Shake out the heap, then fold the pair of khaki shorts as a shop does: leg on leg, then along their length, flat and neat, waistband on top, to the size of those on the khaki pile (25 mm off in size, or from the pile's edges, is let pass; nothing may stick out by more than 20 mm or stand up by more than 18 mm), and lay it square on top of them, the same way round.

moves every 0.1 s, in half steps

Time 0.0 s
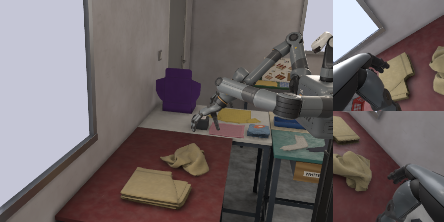C518 R591650738500600500400500502096t517487622i529606624m506607625r482607621e689551742 L552645632500600500600500498096t517513622i529394623m506393625r482393621e616590550

hold
B500500494
B500500480
R501500501 B500500461
L503500506 B500500445
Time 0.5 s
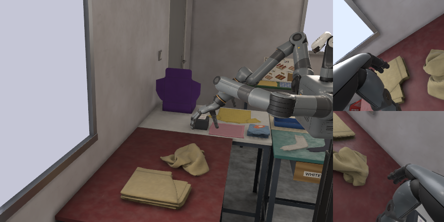C518 R599650745501600500400501510096t517487622i529606623m506607625r482607621e695551742 L552645643500600500600500491096t517513622i529394623m506393625r482393621e611590554

R504502507 L503498509 B500500438
B500500439
B500500449
B500500464
R497496494 B500500483
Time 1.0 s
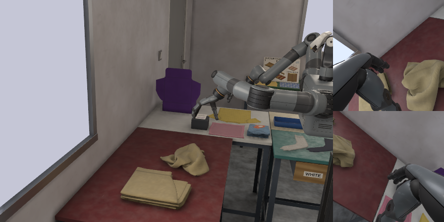C518 R621650764500600499404500528096t517487622i529606623m506607625r482607621e717551742 L557645672500600500596500473096t517513622i529394623m506393625r482393621e597590576

B505500493
R496500496 L497502494 B516500490
B529499478
R491506506 L491506506 B542499467
L491506511 B551498460
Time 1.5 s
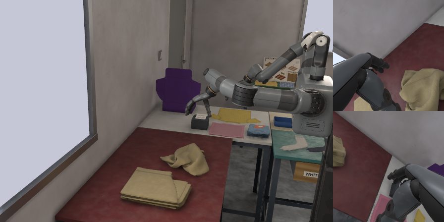C518 R618650774500600500406500535096t517487622i529606623m506607625r482607621e713551744 L547645687499600500594501465096t517513622i529394623m506393625r482393621e582590586

B557498457
R499502501 B558497455
R504498499 B555498459
B548498464
B539499472
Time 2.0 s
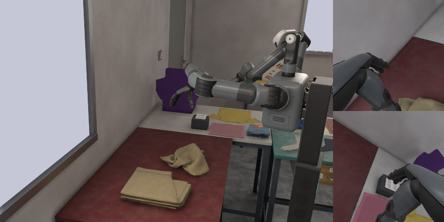C518 R613650796500600499413501550096t517487622i529606623m506607625r482607621e702551752 L529646722500600500587500451096t517513622i529394623m506393625r482393621e548590617

R503498497 B527499480
B513500491
L506496492
R506494492 L507494490
hold
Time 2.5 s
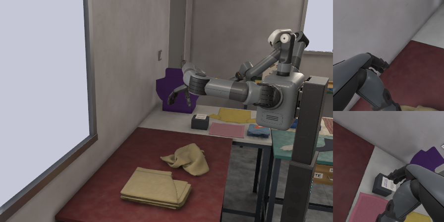C518 R613650799500600500414500552096t517487622i529606623m506607625r482607621e700551754 L527645727500600500586501449096t517513622i529394623m506393625r482393621e540590624

hold
hold
hold
hold
hold
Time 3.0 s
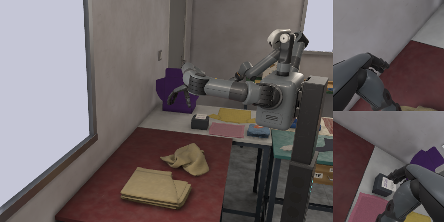C518 R612650800500600500414500552096t517487622i529606623m506607625r482607621e700551754 L526645728500600500586500449096t517513622i529394623m506393625r482393621e540590624

hold
hold
Le503482503
Le507456504
Le511444509
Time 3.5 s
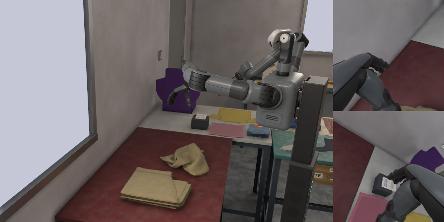C518 R612650800500600500414500552096t517487622i529606623m506607625r482607621e700551754 L526645728500600500586500448096t517513622i529394623m506393625r482393621e541585625

L503498500e515440510
Le518442513
Le520442514
L500500500e522444517
Le525446517
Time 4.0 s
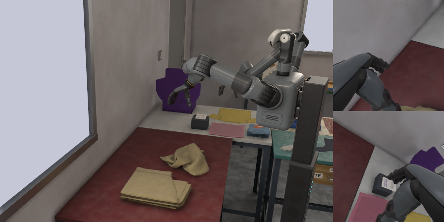C518 R612650800500600500414500552096t517487622i529606623m506607625r482607621e700551754 L527645728499600500586501448096t517513622i529394623m506393625r482393621e546569629

R492506486500498500500 L512506480500498500500e521456502
R475518457500492500500 L529514447500496500500e512468469
R464526437500488500500 L542522423500496500500e507478449
R460526433501488501500 L545524417500496500500e505484445
R460526433501488501500 L545524417499494499500e505488445
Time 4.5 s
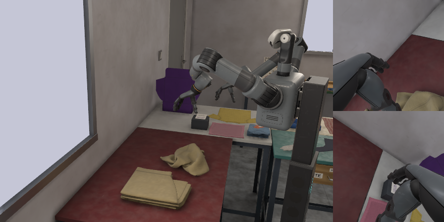C518 R604656786500600500410500544096t517487622i529606623m506607625r482607621e702560761 L536650711499600501587501451096t517513622i529394623m506393625r482393621e550561621

R460530433500486500500 L545524420499494499500e507492446
R460532436500486500500 L545524423499496499500e508496448
R462530437500488500500 L545524420499496499500e509498446
R460528436499488501500 L545524417499494501500
R460526436499488501500 L545524420499494501500
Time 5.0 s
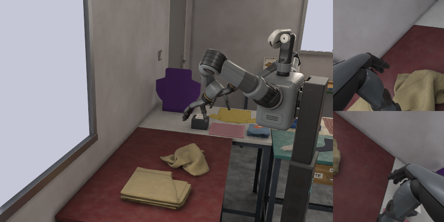C518 R593664768500600500406500533096t517487622i529606623m506607625r482607621e702584775 L548657689499600501590501456096t517513622i529394623m506393625r482393621e552560606

R463528436500488500500 L545526420499496499500
R460528436500488500500 L544526422499496499500
R466524447500490500500 L537520434499496499500e513502462
R481514469500494500500 L522512462e513484490
R492508483500496500500 L514506483e511472514
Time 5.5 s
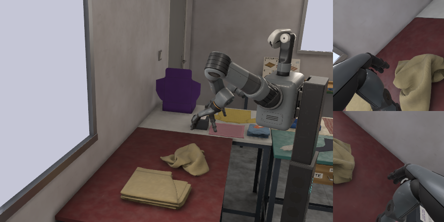C518 R585670755501600500403501525096t517487622i529606623m506607625r482607621e694610780 L556662673500600501591500459096t517513622i529394623m506393625r482393621e555560594

R495506489 L530510505500504497500e523430575
R493506490499498501500 L530514505e560376643
R494506491499498501500 L500504480496496501500e606366653
R496504493500498500500 L483494474494492503500e587418591
R495504486500498500500 L489494486e536472532
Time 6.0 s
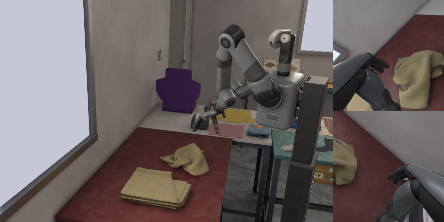C518 R584671753500600500403500523096t517487622i529606623m506607625r482607621e691614781 L559663670500600499592499460096t517513622i529394623m506393625r482393621e572536621

R490504481501496501500
R488504484
R489506488500498500500 L497504494497498500500e493506493
R497504494 L503498506500500500500e500500500
R501502499
